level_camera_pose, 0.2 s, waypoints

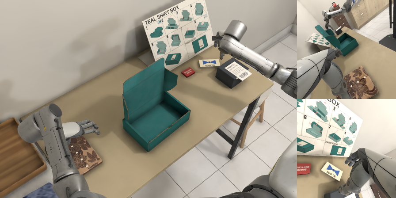R 361 1011 1162, 0 100 0, -2 0 100, 73, tips 11 7 134, 25 96 136, 7 96 135, -11 96 131. L -265 1012 605, 0 100 0, -78 0 -63, 104, tips 6 39 115, 25 -142 112, 7 -142 112, -12 -143 109. Base. Camera 1148, 1 77 64, 100 -1 0
R590753540500600500498500600073t500500500i500500500m500500500r500500500 L434753401500600500422500437104t500500500i500500500m500500500r500500500 B500500500

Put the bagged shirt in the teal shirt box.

R591752540500600500498500600073 B532494499
